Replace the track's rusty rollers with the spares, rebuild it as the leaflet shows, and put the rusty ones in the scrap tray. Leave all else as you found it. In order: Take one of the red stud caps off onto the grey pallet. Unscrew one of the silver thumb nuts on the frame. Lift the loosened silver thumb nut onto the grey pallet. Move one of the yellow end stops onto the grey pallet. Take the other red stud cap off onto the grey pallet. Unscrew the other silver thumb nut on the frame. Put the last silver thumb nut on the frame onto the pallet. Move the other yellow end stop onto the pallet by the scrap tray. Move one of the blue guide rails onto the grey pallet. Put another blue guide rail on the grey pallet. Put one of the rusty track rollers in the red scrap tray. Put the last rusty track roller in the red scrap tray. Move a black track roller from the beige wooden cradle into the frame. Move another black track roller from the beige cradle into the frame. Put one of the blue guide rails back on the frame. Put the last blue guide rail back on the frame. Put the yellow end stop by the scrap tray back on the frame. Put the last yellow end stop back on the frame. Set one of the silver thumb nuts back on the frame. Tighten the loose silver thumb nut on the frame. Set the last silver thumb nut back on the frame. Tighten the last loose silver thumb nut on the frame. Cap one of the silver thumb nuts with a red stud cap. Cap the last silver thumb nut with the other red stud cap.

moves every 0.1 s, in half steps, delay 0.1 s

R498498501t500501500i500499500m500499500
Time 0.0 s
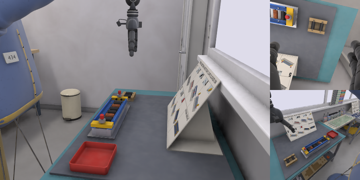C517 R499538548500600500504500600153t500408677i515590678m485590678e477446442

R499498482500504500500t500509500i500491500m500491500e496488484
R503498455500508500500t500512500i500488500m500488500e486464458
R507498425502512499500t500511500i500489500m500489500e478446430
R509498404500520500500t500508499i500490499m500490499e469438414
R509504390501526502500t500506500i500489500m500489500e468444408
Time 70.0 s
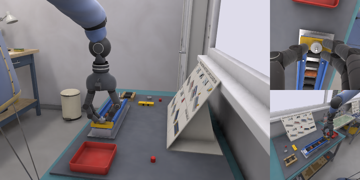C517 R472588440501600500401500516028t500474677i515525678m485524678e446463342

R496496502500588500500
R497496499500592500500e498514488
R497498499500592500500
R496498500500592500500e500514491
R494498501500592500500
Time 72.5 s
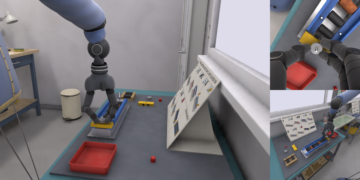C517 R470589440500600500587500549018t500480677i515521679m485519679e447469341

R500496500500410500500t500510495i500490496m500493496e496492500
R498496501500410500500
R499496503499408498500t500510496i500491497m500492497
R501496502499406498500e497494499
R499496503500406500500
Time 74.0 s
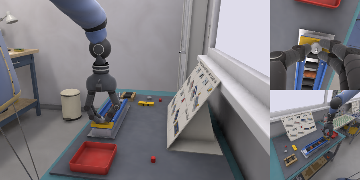C517 R471589440500600500400500495015t500481676i515518677m485518677e446461344

R497496504500406500500
R497496504500406500500e498494501
R496496502500404500500
R495496503500404500500e496488500
R495496503500404500500
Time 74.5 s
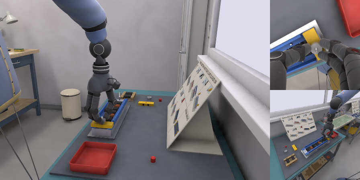C517 R471589441500600500443500418015t500481676i515518677m485517677e445458346

R495496503502406499500e495490503
R496496502502406499500
R496494502500404500500
R496496500500404500500e496490505
R496496500500404500500
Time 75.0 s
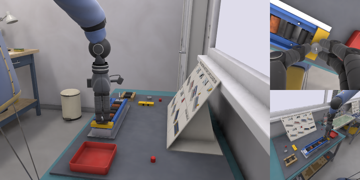C517 R470589441500600500530500405015t500481676i515518677m485517677e445454348

R496496500499404498500
R496496500500404500500e496490502
R496496500500402500500
R496496500500408500500e496490500
R497496499500442500500
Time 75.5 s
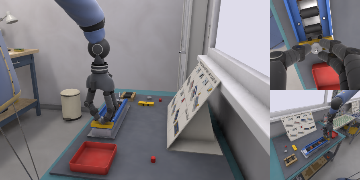C517 R470589440500600500594500466015t500481676i515518677m485518677e443450349

R498496501500480500500
hold
Rt500507498i500495499m500495499
Rt500505498i500496499m500496499
R496494502500502500500t500502499i500498499m500498499
R496494502500506500500t500499500i500500499m500500499
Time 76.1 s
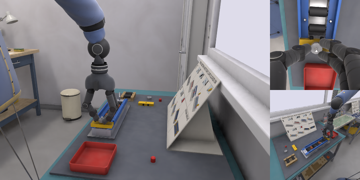C517 R470589440500600500598500483016t500481676i515519678m485518678e443449350

R499492503500522500500t500498500i500502500m500502500
R499492503500540500500t500497500i500503500m500503500e498502496
R497494504500562500500t500497500i500503500
R497496504500582500500
R499498503500592500500e504516495
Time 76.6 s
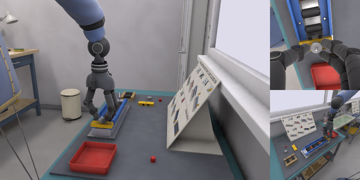C517 R470588440500600500589500454022t500477676i515522678m485521678e443450349

R501498502498592501500i500501500m500501500
R500496504498592501500t500499500i500501500m500502500
R500498504499592498500t500498500i500501500e504518491
R501498502499594498500i500501500m500502500
R499496503500594500500e501514490
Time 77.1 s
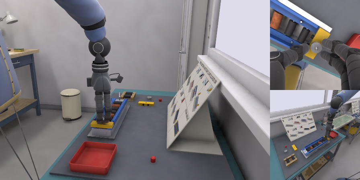C517 R471588441500600500521500402026t500476676i515523678m485523678e444453348

R501498502500592500500
R500498500500592500500e501514490
R500498500500596500500
R500496500500596500500
R500498500500594500500e502516492
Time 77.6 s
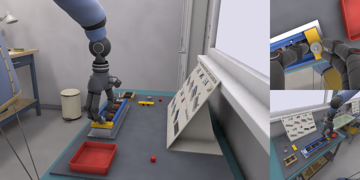C517 R471588440500600500436500423028t500474676i515524678m485524678e445457346

R500498500498592501500
R498496501498592501500e502512495
R497498499500594500500
R497498499500594500500e500514491
R497498499500592500500
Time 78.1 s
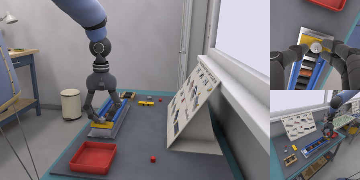C517 R471588440500600500400500501028t500474676i515524678m485524678e445460344

R497498499500592500500
R497498499498592501500e501514490
R496496500498594501500
R495496503500592500500e500512491
R496498500500592500500
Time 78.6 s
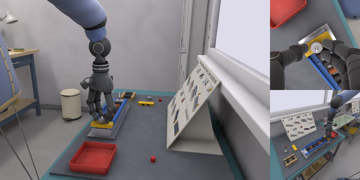C517 R471588439500600500438500578028t500474676i515524678m485524678e446463342

R496498500500594500500e501512493
R496498502500594500500
R495498503500592500500e501514493
R495498503500592500500
R496496502500592500500e500510496
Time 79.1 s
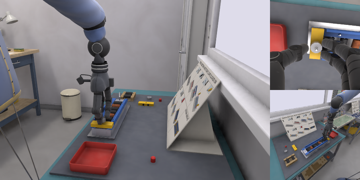C517 R470588439500600500521500598028t500474676i515524678m485524678e446466341

R497496504500592500500
R497498504500592500500
R497498504500592500500e502512495
R497502504500580500500
R496504505500562500500
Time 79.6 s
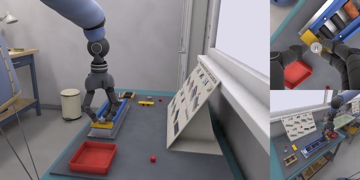C517 R470588440501600500589500545028t500474676i515524678m485524678e447468340

R496502502500534500500
R498498501500512500500
hold
hold
R496498502500496500500t500504500i500496500m500495500
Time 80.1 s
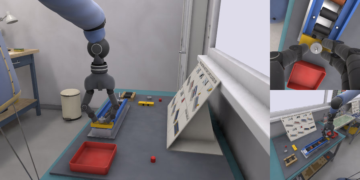C517 R470589440500600500599500516028t500474676i515524678m485524678e447470340

R496500502500486500500
R498498501500456500500i500496500m500495500e497496499
R500498500500424500500t500504501i500501500m500499500
R498496501500410500500m500501500e496492500
R498498501500408500500t500504500i500501500
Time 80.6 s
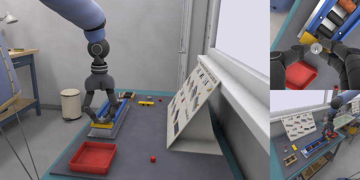C517 R470589440500600500588500547020t500478676i515522678m485520678e447469340

R500496500500408500500t500502499i500497499m500496499e496496497
R500498500500410500500t500506497i500493498m500492498
R501498502499408498500t500510495i500490497m500488496e497492499
R501496502499408498500
R501496502500408500500t500510496e496492502
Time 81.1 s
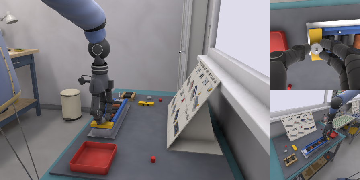C517 R470589439500600500520500598017t500481676i515519677m485520678e446466341

R501496502500408500500m500490497
R499496503500408500500e497492499
R499496503500408500500
R500496504499406498500e499492503
R500496504499404498500
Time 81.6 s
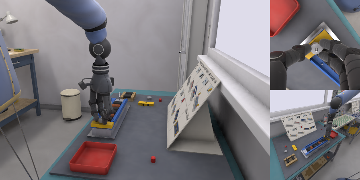C517 R471589439500600500438500578016t500481676i515519677m485519678e446464342

R497496504500402500500e496490502
R497496504500404500500
R497496504500406500500e496490502
R497496504500404500500
R497496504502404499500e496492502
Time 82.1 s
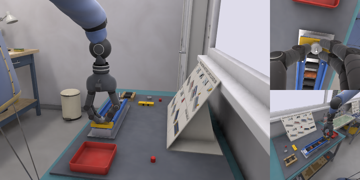C517 R471589440500600500400500498016t500480676i515518677m485518678e446460344

R496496505502402499500
R496496505499402498500
R496496505499404498500e498490505
R495496503500404500500
R495496503500404500500e496490500
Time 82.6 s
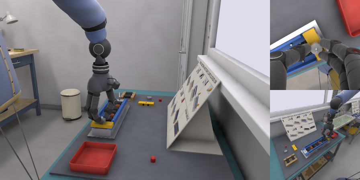C517 R471589441500600500441500419016t500480676i515518677m485518678e445457346

R495496503500404500500
R494496501500406500500e496492500
R494496501500404500500
R494496501500404500500e495490498
R496496500500402500500
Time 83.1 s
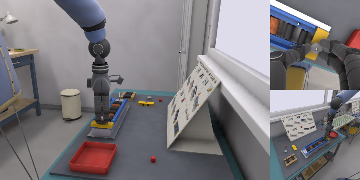C517 R470589441500600500528500404016t500480676i515518677m485518678e444454348

R496496500500402500500e494488501
R496496500500406500500
R496496500500406500500e496490500
R497496499500418500500
R497496499500456500500
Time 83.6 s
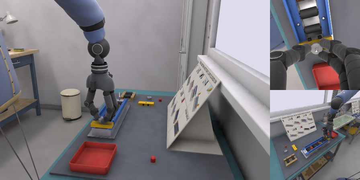C517 R470589440500600500593500464016t500481676i515519677m485518678e443450350

hold
Ri500495499m500492497
Rt500511496i500494499m500491497
Rt500506498i500496499m500495498
R498496501500504500500t500501500i500499500m500499500
R498494501500512500500t500499500i500501500m500501500
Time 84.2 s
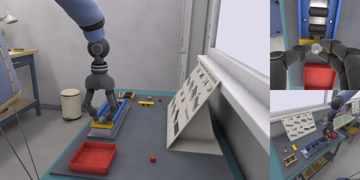C517 R470589440500600500599500483016t500480676i515519678m485519678e443449350

R496492502500530500500t500497500i500503500m500502500e498502496
R497492504500550500500t500496499i500504499m500503499e499502498
R500494504500572500500e502510495
R499496503500588500500t500498500m500502500
R499498503500594500500t500499500i500501500m500503500
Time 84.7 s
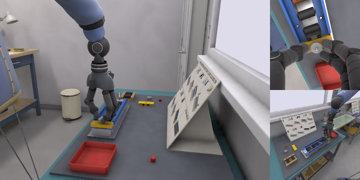C517 R470588440500600500581500441024t500476676i515523677m485522677e443450349

R500498504500592500500t500499501i500501501e506516494
R502498504498594501500
R499496503498594501500t500499501i500501501e503514494
R499498503500594500500t500499500
R501498502500594500500e501516490
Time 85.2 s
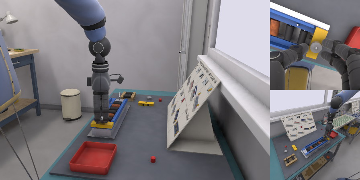C517 R471588441500600500504500400028t500475677i515524678m485525678e444453347

R500498500500594500500
R500496500499594498500e502514492
R500498500499594498500
R499498503500592500500e502514492
R498498501501594502500
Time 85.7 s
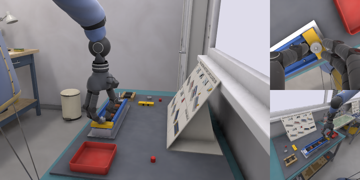C517 R471588440501600500424501435028t500474677i515525678m485525678e445457345

R499496498498592501500e502514492
R499498498498592501500
R498498501500594500500e501514493
R497498499500594500500
R497500499500580500500
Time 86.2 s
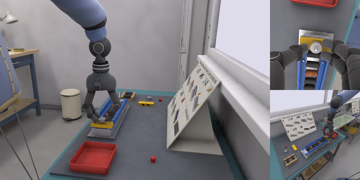C517 R471588440500600500402500518028t500474677i515525678m485525678e445460344

R497504499500564500500e502512495
R498504501498538501500
hold
R497498504500502500500
R498496501
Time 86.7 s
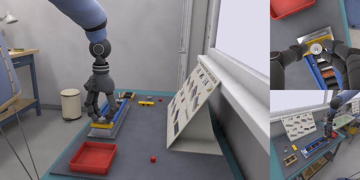C517 R471589440500600500417500556028t500474677i515525678m485525678e446462343

Rt500502500i500498500m500499500
R498498501500498500500t500505500i500495500m500496500
R497498504500494500500i500495500
R497498504499466498500t500505500i500495500m500496500
R497496504499428498500t500502500i500495500m500496500
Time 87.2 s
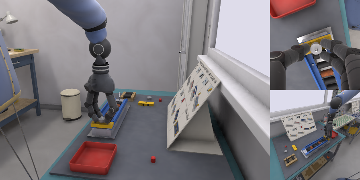C517 R471589440500600500414500551021t500478677i515521678m485521678e446462343

R499496503500408500500t500499500i500495500m500496501e496492502
R498498505500406500500t500499500i500494500m500501501
R498498505500404500500t500505498i500497498m500499499e499492503
R497498504500404500500t500510497i500494497m500495498
R497498504502404499500t500514495i500491496m500492496e495488503
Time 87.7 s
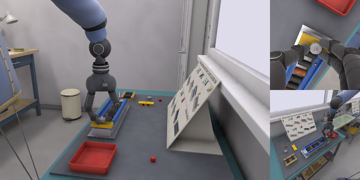C517 R471589440500600500406500467018t500478677i515518679m485520678e445459345

R497496504502404499500m500492497
R496496505499404498500
R495496503499404498500e499494503
R495496503500404500500
R495496503500406500500e496492500
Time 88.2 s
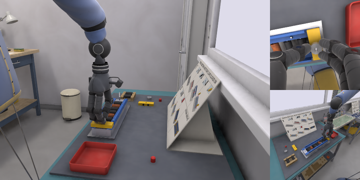C517 R471589441500600500468500405016t500480676i515518678m485518677e445456347

R494496501500404500500
R494496501500404500500e495488503
R496496500500404500500
R496496500500404500500e496492500
R496496500500404500500
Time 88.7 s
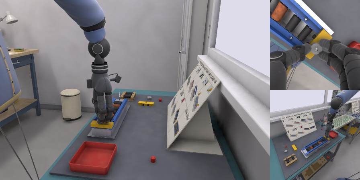C517 R470589441500600500556500417015t500481676i515518678m485518677e444452348

R496494500500404500500e494490501
R497492499500404500500
R497492499500426500500e496490500
R498496501500464500500e497496499
hold
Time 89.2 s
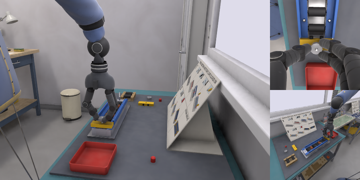C517 R470588440500600500598500482015t500481676i515518678m485518677e442449349

Rt500509497i500491497m500495499
Rt500507498i500493498m500496499
R496486502
R496466502
R503456496500508500500i500492497
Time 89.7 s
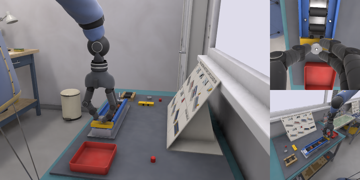C517 R470586440500600500598500482016t500480676i515518678m485519678e442448349

R510458485500522500500
R522468465500546500500e476498468
R538482445500574500500t500508497e474510457
R546492434498592501500e479526450
R544496435498598501500t500510496i500491497m500494498e481530453
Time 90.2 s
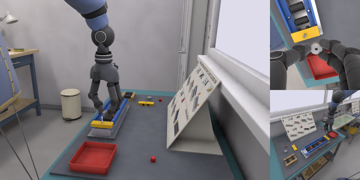C517 R477578430500600500581500442016t500480676i515518678m485518678e435446342

R541498441500596500500t500511496i500490496e483526461
R538502445499598498500m500494498
R535506447497596499500
R537510446497598499500e494532472
R537514448497598499500e495532473
